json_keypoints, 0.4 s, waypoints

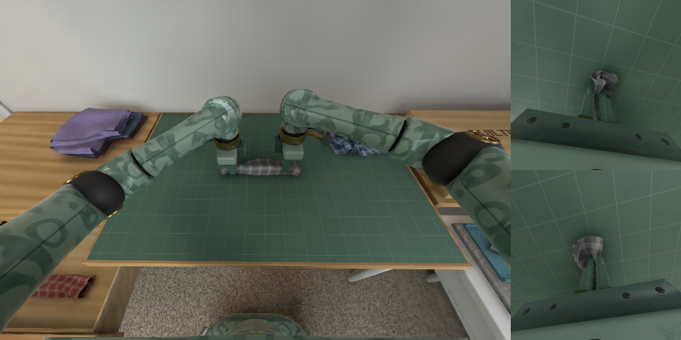R 550 -94 828, 1 1 -100, -100 1 -1, 4. L 550 72 818, 6 -1 -100, 100 0 6, 7. Base. Head 0 52. Camera 177 0 1281, 62 0 -78, 0 -100 0
{"right": {"points": [549.0, -94.8, 948.3, 561.7, -94.1, 828.4, 538.0, -93.9, 828.2]}, "left": {"points": [542.4, 73.1, 937.6, 562.9, 72.2, 818.6, 536.2, 72.2, 817.0]}, "base": [0.0, 0.0, 0.000], "head": [0.002, 0.901]}

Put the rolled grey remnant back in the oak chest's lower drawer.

{"right": {"points": [540.2, -95.0, 991.6, 551.2, -94.7, 871.6, 530.8, -94.5, 871.5]}, "left": {"points": [537.2, 75.5, 989.4, 550.3, 74.9, 869.4, 524.8, 74.9, 869.4]}, "base": [0.0, 0.1, 0.000], "head": [0.002, 0.902]}
